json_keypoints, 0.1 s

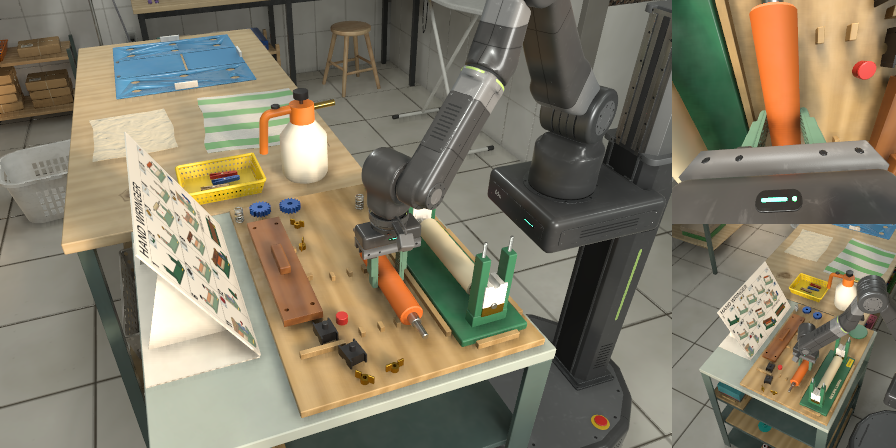R 549 154 48, -1 0 -100, 100 3 -1, 42. Base. Camera 873 911 741, -24 -79 -57, -95 30 -2
{"arm": {"points": [549.7, 154.2, 168.3, 518.1, 152.8, 48.5, 579.7, 154.6, 48.1]}, "base": [0.0, 0.0, 0.000]}

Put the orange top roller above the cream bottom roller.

{"arm": {"points": [542.8, 153.8, 209.4, 517.0, 152.8, 89.4, 568.6, 154.3, 89.4]}, "base": [0.0, 0.2, 0.000]}
